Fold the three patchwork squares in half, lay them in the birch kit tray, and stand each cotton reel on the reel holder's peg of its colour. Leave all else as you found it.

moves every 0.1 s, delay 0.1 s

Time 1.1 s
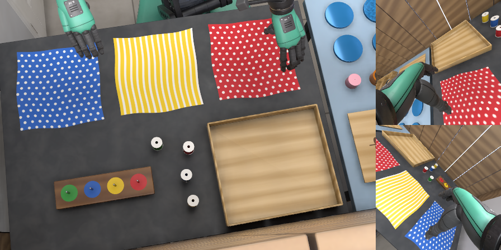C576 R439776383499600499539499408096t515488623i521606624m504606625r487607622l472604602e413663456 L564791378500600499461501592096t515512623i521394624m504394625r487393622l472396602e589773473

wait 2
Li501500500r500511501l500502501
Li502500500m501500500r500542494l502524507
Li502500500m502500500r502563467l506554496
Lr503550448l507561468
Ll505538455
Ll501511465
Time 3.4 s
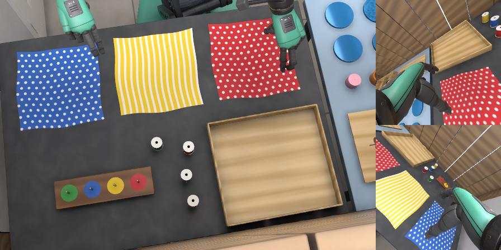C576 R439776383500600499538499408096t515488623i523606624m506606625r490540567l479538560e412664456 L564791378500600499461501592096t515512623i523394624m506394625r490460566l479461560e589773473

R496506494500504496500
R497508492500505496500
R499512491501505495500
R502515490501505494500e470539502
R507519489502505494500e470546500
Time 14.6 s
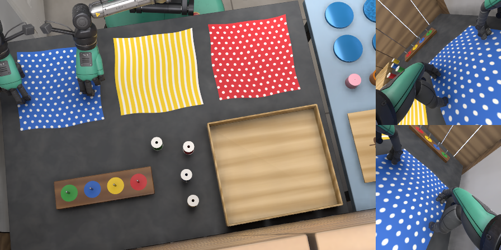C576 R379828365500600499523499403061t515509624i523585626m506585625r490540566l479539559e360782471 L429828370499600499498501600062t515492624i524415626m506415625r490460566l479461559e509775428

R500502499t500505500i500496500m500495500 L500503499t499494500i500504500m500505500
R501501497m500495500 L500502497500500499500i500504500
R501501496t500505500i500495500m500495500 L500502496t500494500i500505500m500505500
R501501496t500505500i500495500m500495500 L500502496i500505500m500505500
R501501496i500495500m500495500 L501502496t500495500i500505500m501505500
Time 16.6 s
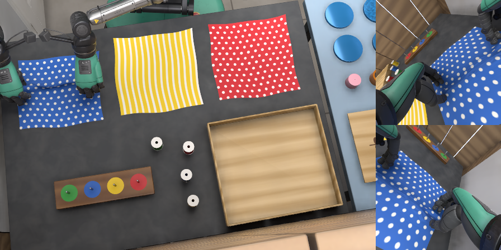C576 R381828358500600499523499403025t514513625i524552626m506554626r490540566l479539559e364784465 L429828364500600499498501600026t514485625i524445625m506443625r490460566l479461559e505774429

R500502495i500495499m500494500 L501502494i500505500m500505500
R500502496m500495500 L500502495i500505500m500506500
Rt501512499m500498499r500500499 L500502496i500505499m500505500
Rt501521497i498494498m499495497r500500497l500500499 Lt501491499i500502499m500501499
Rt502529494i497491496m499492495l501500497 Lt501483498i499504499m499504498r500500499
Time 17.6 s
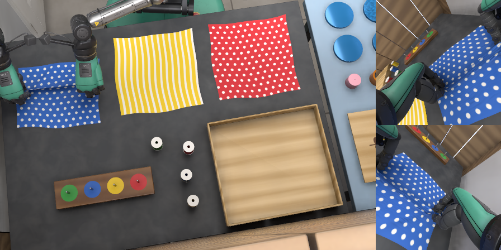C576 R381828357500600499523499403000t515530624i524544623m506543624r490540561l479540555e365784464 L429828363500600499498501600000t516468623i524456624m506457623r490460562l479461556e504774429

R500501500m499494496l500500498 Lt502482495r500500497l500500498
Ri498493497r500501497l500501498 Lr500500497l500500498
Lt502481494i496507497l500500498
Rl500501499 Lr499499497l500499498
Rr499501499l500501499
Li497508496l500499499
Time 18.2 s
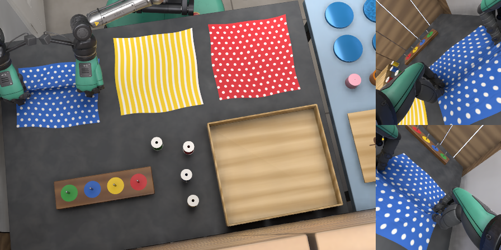C576 R381828357500600499523499403000t515530624i524544624m506543624r490541557l478541551e365784464 L429828363500600499498501600000t515467623i523455624m506457623r490459557l479459552e504774429

R500499500r499501499l500501499 L500499500r500499499l500499499
R500495500r500502499 L500496500
R499487499499500500500t502520494 L500488499499500500500r500498499
R500479498498500499500 L500479498498500500500t502481494
R501471498497500499500 L501471498496500500500
R501469498496500499500 L501469498496500500500e505484495
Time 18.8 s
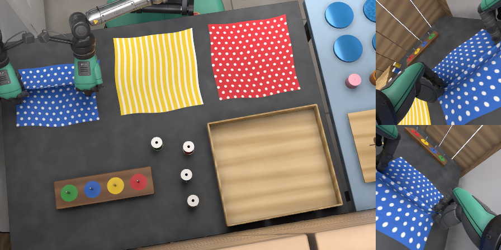C576 R381822356501600497523497403000t515531624i524545624m506544624r490543556l478542551e364782464 L429821362500600497498503600000t515466623i524455624m506456624r490457556l478459551e505771428

R500475498 L501475498e503484496
R500484499498500500500 L500484499499500500500e501489498
R500493500 Le500495499
hold
L500500500
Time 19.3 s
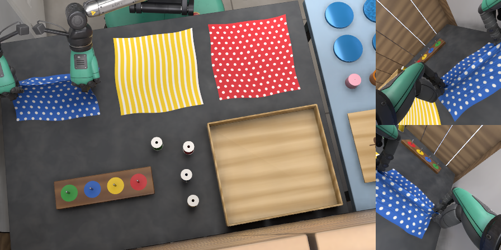C576 R381812355502600493522493403000t516531624i524545624m506544624r490543556l478542551e363780464 L429812361500600493498507600000t515466624i524455624m506456624r490457556l478459551e506766427

R500500500
R500499500 L500498500
R500493498499500499500 L500493499498500500500
R501485497497500499500 L500485497496500500500
R501471494494500499500 L501472494493500500500
R502460491491500498500 L501460491491500500500
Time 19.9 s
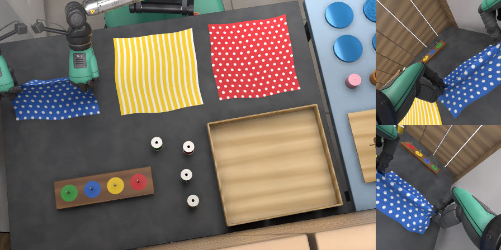C576 R381808354503599490522490403000t515531624i524545624m506544624r490543556l478542551e363779464 L429808360500599489498511599000t515466624i524455624m506456624r490457556l478459551e507764426

R502454490490500498500 L501455490490500500500
R502457491490500498500 L501457490490500500500
R501467493492500498500 L501468492493500500500e501484500
R501479496495500499500 L501480495495500500500
R500490498 L500490498
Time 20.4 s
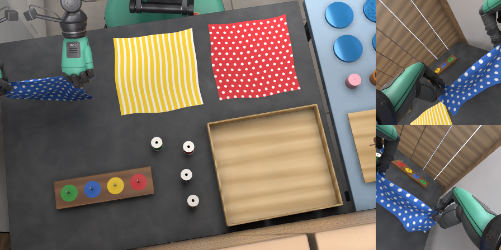C576 R382787349506596474522473406000t515531624i524545624m506544624r490543556l478542551e363776462 L430787354500596474498526596000t515466624i524455624m506456624r490457556l478459551e508755426

R500497499
hold
hold
hold
hold
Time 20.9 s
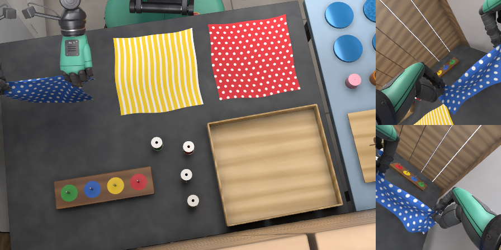C576 R382786349506596473522472406000t515531624i524545624m506544624r490543556l478542551e363776462 L430786354500596472498528596000t515466624i524455624m506456624r490457556l478459551e507755426

B503500503
B508500509
B515499517
B521499523
B526499529
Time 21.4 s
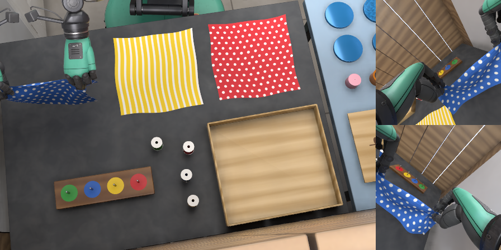C576 R387785341507596473525472407000t515531624i524545624m506544624r490543556l478542551e365776451 L435785349501596472495528596000t515466624i524455624m506456624r490457556l478459551e511755422

B529499533
B532498536
B534498538
B534499539
B533499538
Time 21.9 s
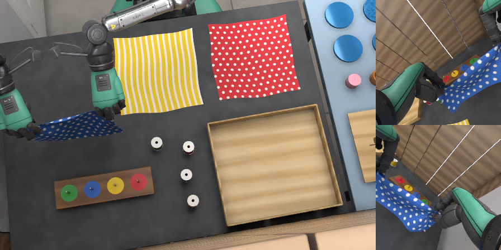C576 R410786314510596474537472411000t515531624i524545624m506544624r490543556l478542551e374776419 L456786327505596473482528594000t515466624i524455624m506456624r490457556l478459551e522755410

B532499536
B529498533
B524499528
B519499522
B513499515
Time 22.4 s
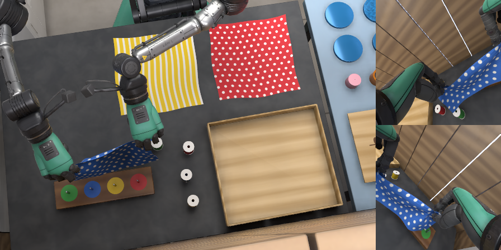C576 R434786291513596476548473416000t515531624i524545624m506544624r490543556l478542551e385776393 L478786309508596474471528592000t516466624i524455624m506456624r490457556l478459551e533755401

B507499508
hold
hold
hold
hold
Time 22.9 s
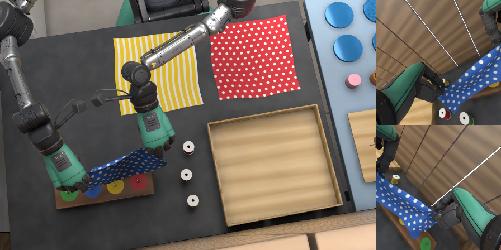C576 R438786288514596476549472417000t515531624i524545624m506544624r490543556l478542551e386776390 L482786307509596474469528591000t516466624i524455624m506456624r490457556l478459551e534755400

hold
hold
hold
hold
hold
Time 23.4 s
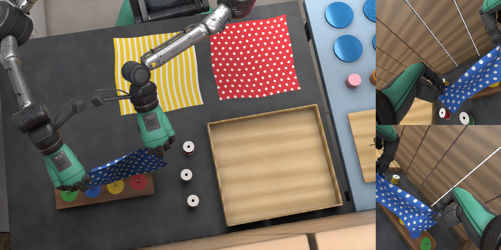C576 R438786287514596476549472417000t515531624i524545624m506544624r490543556l478542551e386776390 L482786307509596474469528591000t516466624i524455624m506456624r490457556l478459551e534755400

R501500500 L501500500
R505500500 L505500499499500500500
R512500499498501499500 L512500498498501500500
R523500498497502499500 L524501496497502499500
R533501498496502498500 L535502494496502499500
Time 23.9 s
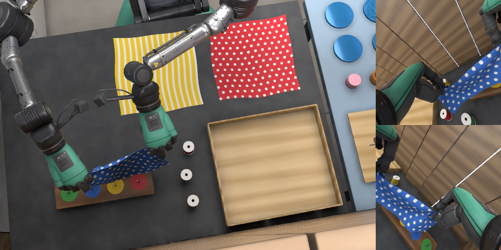C576 R442786287514596474548471417000t515531624i524545624m506544624r490543556l478542551e388777389 L485786306509595471470530591000t516466624i524455624m506457624r490457556l478459551e540756399

R543501497495502498500 L544502492495503499500
R547502496494503497500 L549502491494503499500e545504506
R550502496493503497500 L551502490494503499500e543503509
R549502496493504497500 L551502490494503499500e541504512
R549501496493504497500 L551502490493503499500e539505514
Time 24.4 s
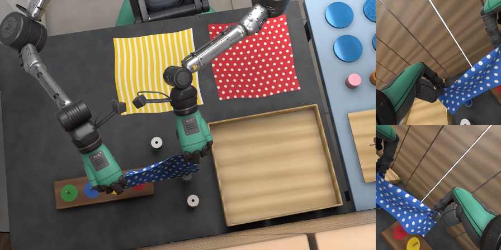C576 R466787284517592464543460419000t515531624i524545624m506544624r490543556l478542551e399782383 L510787301509592461475540588000t515466624i524455624m506457624r490457556l478459551e563758403

R549502496494503497500 L552503491493503499500e537507515
R550502495494503497500 L552502490493504499500e533506515
R550502495493503497500 L551503490494504498500e529506516
R549502496493503497500 L551503491494503498500e526506516
R548502496493504497500 L551502491493503499500e524506516
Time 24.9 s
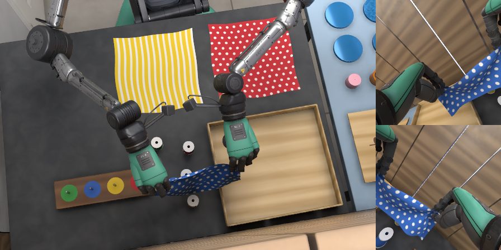C576 R493788281519586453535449422000t515531624i524545624m506544624r490543556l478542551e417786378 L538789296509586450482551584000t515466624i524455624m506457624r490457556l478459551e580762412

R549503496493504498500 L551502490493503499500e521506516
R550502496494503498500 L552503490493503499500e517506514
R550502496494503497500 L551503491493503499500
R549502496493504497500 L551502491493503499500
R548503496493504497500 L551503491493503498500
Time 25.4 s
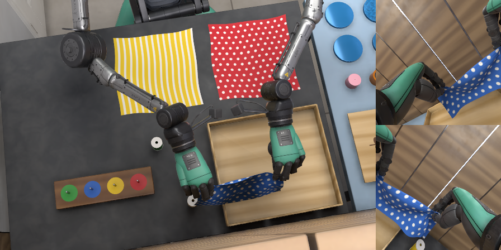C576 R519790278520579442528439426000t515531624i524544624m506544624r490543556l478542551e441787377 L566790290507579439488561578000t515466624i524455624m506457624r490457556l478459551e589765419

R548502495493503497500 L551502490493503498500
R544502495494503497500e546482507 L546502491494503499500
R538503497495503498500e541476507 L538501493495503499500
R525501497496502498500e531478507 L526500495496502499500
R514500498e521485506 L516499497
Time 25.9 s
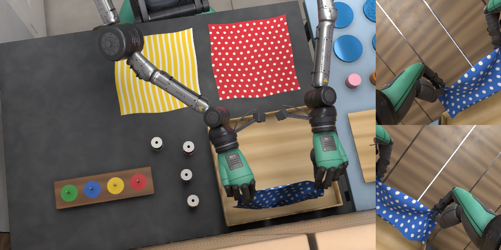C576 R543791276520572433521430432000t515531624i524544624m506543624r490543556l478542551e464778381 L590791285506572431494569572000t515466624i524455624m506457624r490457556l478459551e589767420

R505499499e510492503 L507499499499500500500
L502499500499500500500
hold
hold
hold
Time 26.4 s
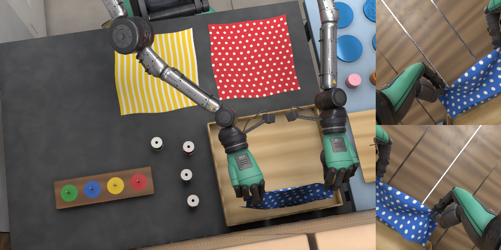C576 R545791275521571433520429432000t515531624i524544624m506543624r490543556l478542551e467776382 L593791284505571429494571570000t515466624i524455624m506457624r490457556l478459551e589768419

hold
hold
hold
R499503505 L499504505
R498508511501500500500e485508495 L498509510501500500500
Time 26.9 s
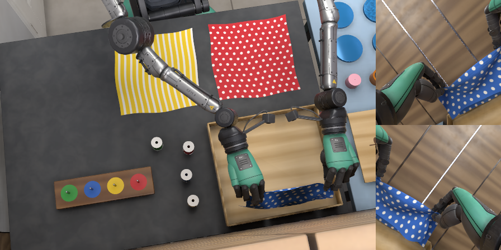C576 R545791276521571433520429432000t515531624i524544624m506543624r490543556l478542551e466777381 L592791285505571429494571570000t515466624i524455624m506457624r490457556l478459551e589768420

R496516519502500501500e476511492 L497517519503500500500
R494523526503500501500e472516493 L495521526504500500500
R493528530504500501500e474522497 L495526530504500500500
R493528532505500501500e477522500 L495527532504500500500
R493528532505500502500e480521502 L495528532504500501500
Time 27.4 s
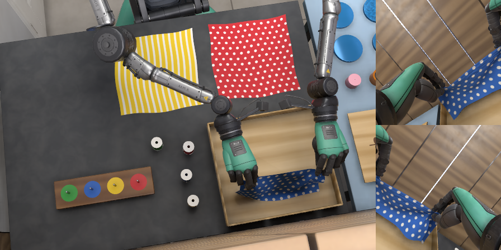C576 R542803290519575436521434428000t515531624i524545624m506543624r490543556l478542551e452786379 L590804299506575434494566575000t515466624i524455624m506457624r490457556l478459551e598775432

R493528532504500502500e482520503 L495528532504501501500
R493528531504500501500 L495528532505501500500
R493528531505500501500 L495528532505500500500e511504523
R493527531505500502500 L495526531504500500500
R494525528504500502500 L496525529504500501500m499506496
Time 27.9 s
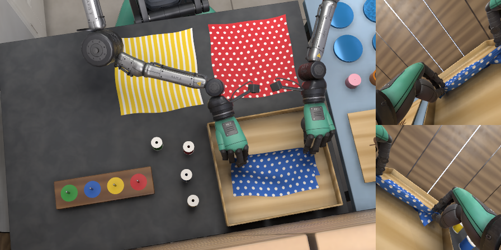C576 R539819307517580443523440423000t516531624i524545624m506543624r490543556l478542551e443796382 L587819316505580440494560580000t515466624i524455624m506457624r490457556l478459551e604780445

R496519521503500501500t501515496i498498499m500499498r500499502l500499501 L498519522503500501500t501486495i498502499m500500498r500501502l500501501
R497512513t500506499i500509501m501511501r500499503l501498505 L499512513502500500500t500496499i500492501m501489501r500501504l501502506
R498505506t499500500i500515501m501518501r500498508l501497506 L499506506t500503501i501485502m501482502r500503507l501502505
Rt499497501i501516502m500517502r500499505l501498507 Lt499505501i501486500m500483502r500502507l500501503
Ri500513500 Li499488500r500501505l500500502
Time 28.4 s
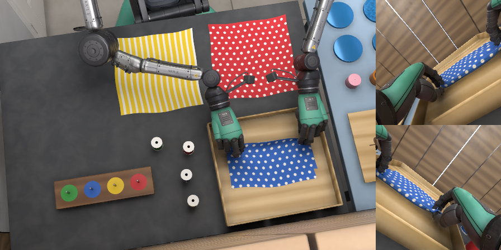C576 R537825314516582445523442422011t515532624i524558625m507560625r490541562l479539557e441800384 L586825323505582442493558581010t516465624i525442625m506440625r490460563l479461556e605781450

Ri500505500r500500502l500500502 L500500500t499505501i499495500m500496500r500500502
Rt500499500m500501500l500500501 Lt499505501m500499500r500500502l500500502
Rr500500502 Lt499505501m500501500r500500501
R500499502t500494500i500504500m500504500 L500499502t499512501i500495500m500495500l500500502
R499496506t500488500i500510500m500510500r500499501 L499497506t499520500i500489500m500490500
R497492511t500482500i500515500m500515500r500499501e494498498 L498493511t500527500i500485500m500485500l501500501
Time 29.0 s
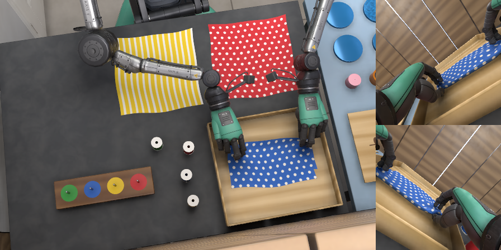C576 R537825314516582445523442422022t515529624i524566625m506566625r490541565l479539560e440800384 L586824323505582442494558581022t515470624i524434625m506434625r490460566l478461559e606781451

R496488516t500477499i500517500m500517500 L497490516t500532498i500483500m500483500
R497484516502500501500t500482499i500512500m500512500 L497485516502500500500t501529498
R499480512506500502500t500493500 L498480512506500501500t500521497
R499472508510500503500t500501501 L499472509510500501500t500503500
R498465508512500504500 L498465509513500501500t502496501
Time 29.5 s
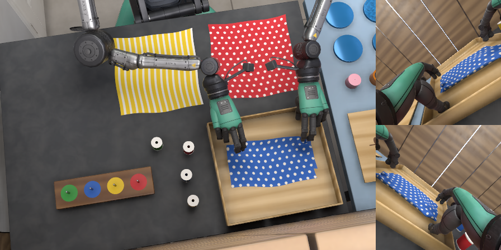C576 R536817321515585450524447419065t515505624i524584625m506585625r490540566l479539560e439798382 L585816330504585447493553585077t515506622i524415625m506415625r490460566l479461559e609773456

R496464515511500503500e505482491 L496464514512501501500t500488502
R495469522508500502500t500501500 L493470522509501501500t500489501
R494477523504500502500 L493478524t499492501
R495486519 L495486519
R497492511 L497493511
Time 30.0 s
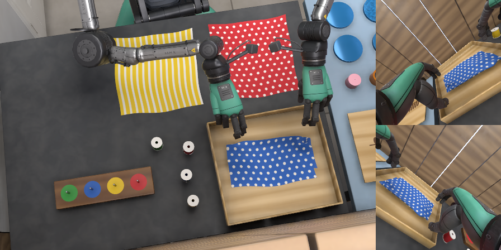C576 R533801331511592462526461412062t515508625i524585625m506585625r490540566l479539560e440792379 L583801340503592460493540591063t515493624i524415625m506415625r490460566l479461559e611764462

hold
L500499500501500500500
hold
hold
B500502499
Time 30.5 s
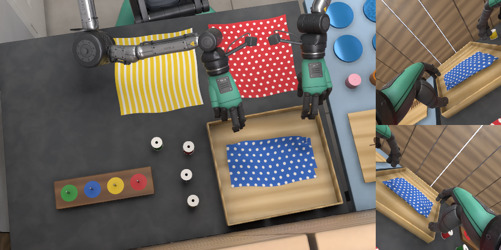C576 R533800333511592462526461412062t515508625i524585625m506585625r490540566l479539560e440792379 L582800342503592461493539592062t515492624i524415625m506415625r490460566l479461559e611764462

B498509497
B496519495
B495529492
B493538490
B492544488
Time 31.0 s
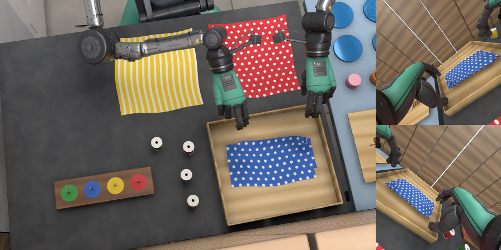C576 R538800336511592462525461411062t515508625i524585625m506585625r490540566l479539560e448792385 L588800344503592461495539592062t515492624i524415625m506415625r490460566l479461559e622764464

B491548487
B492549486
B492549486
B492546487
B492541488
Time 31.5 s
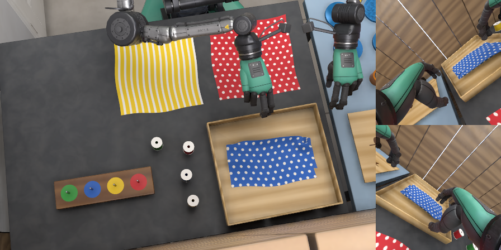C576 R556800344508592462520461410062t515508625i524585625m506585625r490540566l479539560e468792398 L606800350500592461499539592062t515492624i524415625m506415625r490460566l479461559e645764468

B493534490
B495526492
B497517495
hold
hold
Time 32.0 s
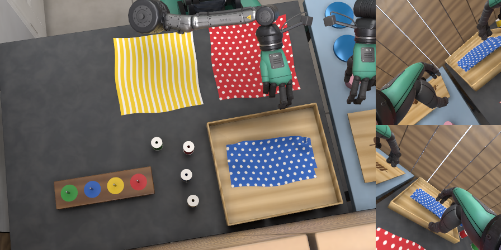C576 R566800348507592461518461410062t515508625i524585625m506585625r490540566l479539560e477792404 L616800353499592461502539592062t515492624i524415625m506415625r490460566l479461559e656764469

L497499500
hold
hold
hold
hold
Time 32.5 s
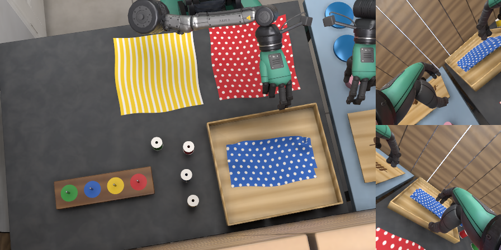C576 R565800348507592461518461410062t515508625i524585625m506585625r490540566l479539560e477792403 L615800353499592461502539592062t515492624i524415625m506415625r490460566l479461559e656764469

hold
R492500502501500500500 L492500502501500500500
R484500504 L484500504
R471501506503500501500 L470501507503500500500
R459502508504499501500 L458502509504499500500
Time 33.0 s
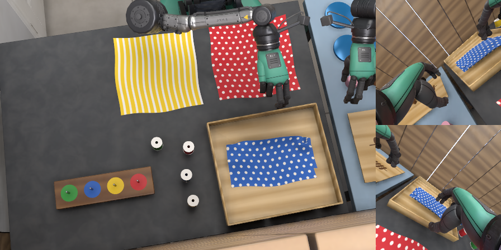C576 R561800349507592463518462409062t515508625i524585625m506585625r490540566l479539560e471794404 L610800354499593462502538593062t515492624i524415625m506415625r490460566l479461559e655765467

R451502510505499501500e455503509 L451502511505499500500
R448503511505500501500e453500512 L449502512505500500500
R448503511505500501500e453498515 L448501512505500499500
R449502511506499501500 L449502512505499500500
R448502511506499502500 L449503512505499500500e480501465
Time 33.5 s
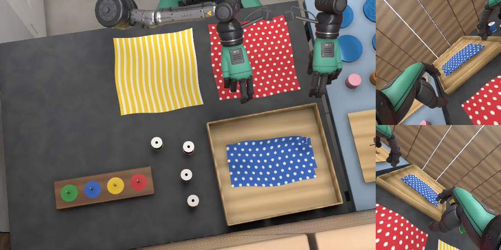C576 R534802355506595471519470407062t515508625i524585625m506585625r490540566l479539560e446794412 L584802360500596471501529596062t515492624i524415625m506415625r490460566l479461559e649767452

R448503511505500502500 L448502512506500500500e476500464
R448503511505500501500 L448502512506500500500e472501463
R448503511506500501500 L448502512505499500500e468502464
R449503511506499501500 L449502512505499500500e464502465
R449502511505499501500 L449502511505500500500e462501468
